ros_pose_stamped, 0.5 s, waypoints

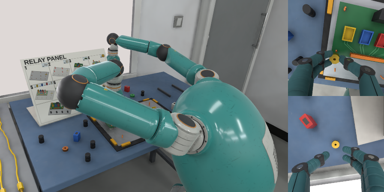R 651 -312 64, 0 1 -100, 61 79 1, 30, tips 0 -24 145, 12 23 146, -12 23 147. L 415 73 66, 1 0 -100, -38 -92 -1, 13, tips 0 15 145, 12 -15 146, -12 -16 146. Base. Camera -17 804 623, 33 -82 -46, -91 -41 8
right_pose: {position: {x: 0.6513, y: -0.3123, z: 0.0644}, orientation: {x: -0.324, y: -0.946, z: -0.005, w: 0.001}}
right_gripper: {position: 0.0298}
right_thumb: {thumb_x: 0.0000, thumb_y: -0.0239, thumb_z: 0.1450}
right_index: {index_x: 0.0115, index_y: 0.0231, index_z: 0.1463}
right_middle: {middle_x: -0.0115, middle_y: 0.0230, middle_z: 0.1469}
left_pose: {position: {x: 0.4147, y: 0.0732, z: 0.0664}, orientation: {x: -0.981, y: 0.196, z: -0.005, w: 0.002}}
left_gripper: {position: 0.0127}
left_thumb: {thumb_x: 0.0000, thumb_y: 0.0145, thumb_z: 0.1445}
left_index: {index_x: 0.0115, index_y: -0.0148, index_z: 0.1460}
left_middle: {middle_x: -0.0115, middle_y: -0.0157, middle_z: 0.1461}
base: {forward: 0.0000, left: 0.0000, turn_left: 0.000}

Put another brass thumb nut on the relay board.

right_thumb: {thumb_x: 0.0000, thumb_y: -0.0236, thumb_z: 0.1449}
right_index: {index_x: 0.0115, index_y: 0.0224, index_z: 0.1462}
right_middle: {middle_x: -0.0115, middle_y: 0.0231, middle_z: 0.1469}
left_pose: {position: {x: 0.4201, y: 0.0676, z: 0.0632}, orientation: {x: -0.980, y: 0.197, z: -0.005, w: 0.002}}
left_gripper: {position: 0.0002}
left_thumb: {thumb_x: 0.0000, thumb_y: -0.0067, thumb_z: 0.1338}
left_index: {index_x: 0.0115, index_y: 0.0022, index_z: 0.1392}
left_middle: {middle_x: -0.0115, middle_y: 0.0027, middle_z: 0.1384}
base: {forward: -0.0001, left: 0.0001, turn_left: 0.000}
